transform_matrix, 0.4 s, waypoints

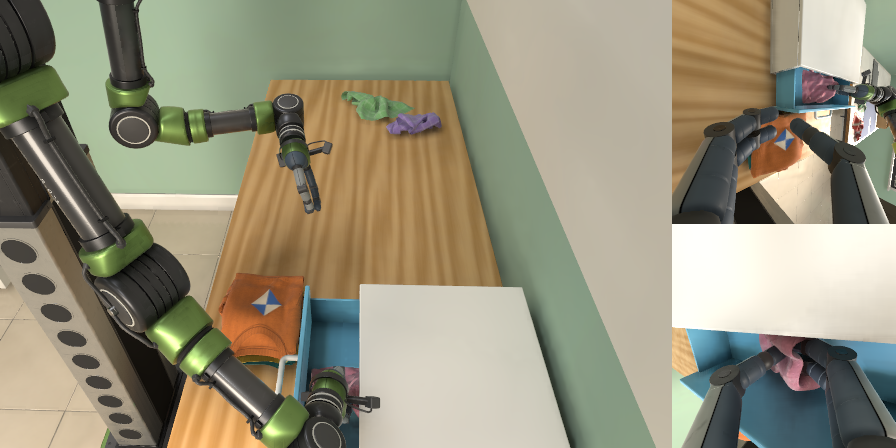R 490 -278 869, 17 51 -84, 1 -85 -52, 0, tips 0 -5 142, 12 7 145, -12 8 145. L 411 99 1018, 29 -62 -73, -7 -78 63, 13, tips 0 15 146, 12 -15 147, -12 -15 146. Base. Camera 505 -779 1765, -3 74 -67, 100 3 -1
right matrix: 0.985 0.006 0.171 0.490 -0.084 -0.854 0.513 -0.278 0.149 -0.520 -0.841 0.869; gripper: 0.000; thumb: 0.000 -0.005 0.142; index: 0.012 0.007 0.145; middle: -0.012 0.008 0.145
left matrix: 0.953 -0.073 0.294 0.411 0.130 -0.776 -0.617 0.099 0.273 0.626 -0.730 1.018; gripper: 0.013; thumb: 0.000 0.015 0.146; index: 0.012 -0.015 0.147; middle: -0.012 -0.015 0.146
base: 0.000 0.000 0.000

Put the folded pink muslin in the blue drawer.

right matrix: 0.954 0.005 0.298 0.497 -0.135 -0.884 0.448 -0.312 0.266 -0.468 -0.843 0.847; thumb: 0.000 0.010 0.134; index: 0.012 -0.006 0.139; middle: -0.012 -0.005 0.139
left matrix: 0.953 -0.073 0.293 0.411 0.130 -0.776 -0.617 0.099 0.273 0.627 -0.730 1.018; thumb: 0.000 0.016 0.146
